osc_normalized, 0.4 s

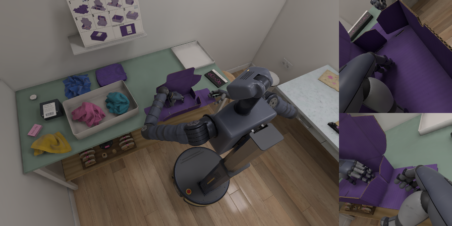R 361 -182 874, 1 91 -42, 100 -4 -6, 71, tips 15 6 124, 21 93 126, 4 90 125, -12 91 122, -27 89 109. L 477 69 815, 1 -3 -100, 5 100 -3, 96, tips 15 12 123, 21 -105 124, 5 -107 125, -13 -107 121, -28 -104 102. Base. Camera -191 564 2001, 44 -29 -85, -47 -88 6

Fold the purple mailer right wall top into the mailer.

[-0.154, 0.002, -0.024, 0.426, -0.028, -0.042, -0.23, 0.000, -0.023, -0.003, 0.000, -0.072, -0.006, 0.002, -0.024, 0.000, 0.000, -0.026, 0.000, 0.003, -0.006, 0.005, 0.000, 0.000, 0.000, 0.000, 0.000, 0.000, -1.00, 0.000, 0.000, 0.000, 0.000, 0.000, 0.000, -0.007, 0.012, -0.002, 0.000, 0.000, 0.000, 0.000, 0.000, 0.000, 0.000, 0.000, 0.000]
